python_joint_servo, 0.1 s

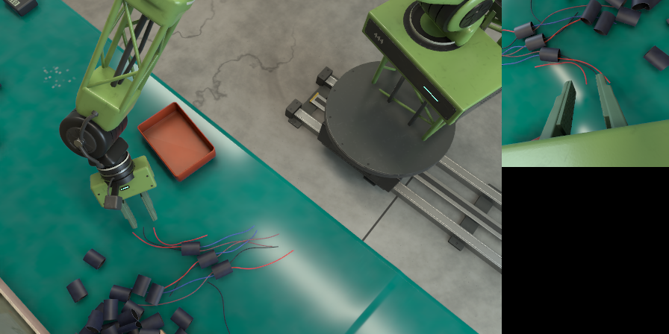R joints 5 46 96 -131 -46 -123, 932 58 810, 10 53 -84, 98 -17 1, 32. Torso joints 527. Base. Camera 853 358 1657, -19 -31 -93, -84 54 -1
arm.servo_j([0.083, 0.812, 1.672, -2.285, -0.798, -2.139])
arm.gripper.move(0.032)
torso.move(0.527)
base.move(0.000, 0.000, 0.000)

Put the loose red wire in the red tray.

arm.servo_j([0.071, 0.826, 1.677, -2.269, -0.785, -2.158])
arm.gripper.move(0.009)
